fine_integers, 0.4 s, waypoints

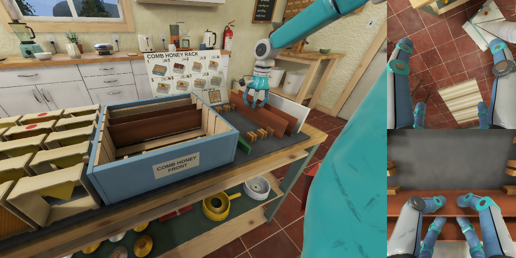R 357 -668 87, 0 1 -100, 37 -93 -1, 26, tips 0 -20 123, 20 0 123, 0 20 123, -20 0 123. L 323 341 447, 0 0 -100, 0 -100 0, 126, tips 0 73 123, 73 0 123, 0 -73 123, -73 0 123. Base. Head -46 34. Camera 138 -63 358, 58 -59 -56, -72 -70 0
35682,-66772,8661,-30770,-5961,49,2635,0,-1977,12339,1961,0,12322,0,1997,12337,-1995,0,12333,32328,34142,44722,31377,13,-18,12610,0,7273,12312,7280,0,12308,0,-7277,12309,-7278,0,12309,0,0,0,-7997,5993

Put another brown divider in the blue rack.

35660,-66720,8621,-30771,-5966,44,1462,0,-1378,12339,1461,0,12322,0,1353,12341,-1350,0,12337,32326,34142,44723,31378,13,-26,12610,0,7273,12312,7281,0,12308,0,-7277,12309,-7279,0,12308,3,-1,-4,-7993,5994
